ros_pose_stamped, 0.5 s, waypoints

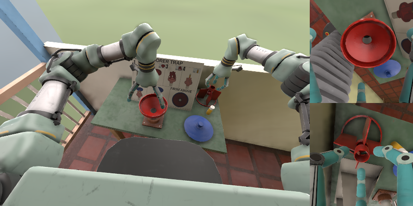R 622 -325 936, 0 0 -100, -92 39 0, 51, tips 0 -34 147, 29 17 146, -29 16 146. L 430 62 1017, -5 1 -100, 98 -17 -5, 142, tips 0 90 142, 78 -45 142, -78 -45 142. Base. Camera 102 4 1398, 60 5 -79, 8 -100 0
right_pose: {position: {x: 0.6224, y: -0.3246, z: 0.9364}, orientation: {x: 0.552, y: -0.834, z: -0.002, w: 0.002}}
right_gripper: {position: 0.0513}
right_thumb: {thumb_x: 0.0000, thumb_y: -0.0338, thumb_z: 0.1467}
right_index: {index_x: 0.0292, index_y: 0.0171, index_z: 0.1462}
right_middle: {middle_x: -0.0290, middle_y: 0.0164, middle_z: 0.1462}
left_pose: {position: {x: 0.4304, y: 0.0619, z: 1.0168}, orientation: {x: -0.764, y: -0.645, z: 0.015, w: 0.017}}
left_gripper: {position: 0.1421}
left_thumb: {thumb_x: 0.0000, thumb_y: 0.0902, thumb_z: 0.1421}
left_index: {index_x: 0.0782, index_y: -0.0451, index_z: 0.1419}
left_middle: {middle_x: -0.0781, middle_y: -0.0452, middle_z: 0.1419}
base: {forward: 0.0000, left: 0.0000, turn_left: 0.000}

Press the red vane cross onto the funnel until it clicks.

right_pose: {position: {x: 0.6222, y: -0.3231, z: 0.9180}, orientation: {x: 0.552, y: -0.834, z: 0.000, w: 0.001}}
right_gripper: {position: 0.0518}
right_thumb: {thumb_x: 0.0000, thumb_y: -0.0345, thumb_z: 0.1461}
right_index: {index_x: 0.0294, index_y: 0.0173, index_z: 0.1463}
right_middle: {middle_x: -0.0293, middle_y: 0.0165, middle_z: 0.1463}
left_pose: {position: {x: 0.4235, y: 0.1916, z: 1.0469}, orientation: {x: -0.764, y: -0.645, z: 0.017, w: 0.017}}
left_index: {index_x: 0.0789, index_y: -0.0454, index_z: 0.1418}
left_middle: {middle_x: -0.0783, middle_y: -0.0455, middle_z: 0.1416}
base: {forward: -0.0001, left: 0.0000, turn_left: 0.000}
